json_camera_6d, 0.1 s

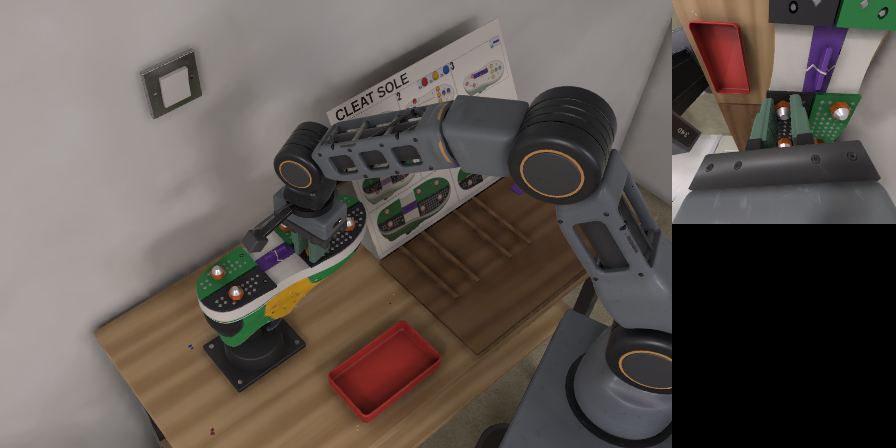R -36 32 1133, 1 64 77, -79 -46 39, 18. Camera 1118, -1 -64 -77
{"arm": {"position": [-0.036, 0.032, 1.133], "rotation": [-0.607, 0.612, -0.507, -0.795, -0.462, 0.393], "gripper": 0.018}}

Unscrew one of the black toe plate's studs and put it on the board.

{"arm": {"position": [-0.037, 0.031, 1.133], "rotation": [-0.159, 0.757, -0.634, -0.987, -0.118, 0.107], "gripper": 0.000}}
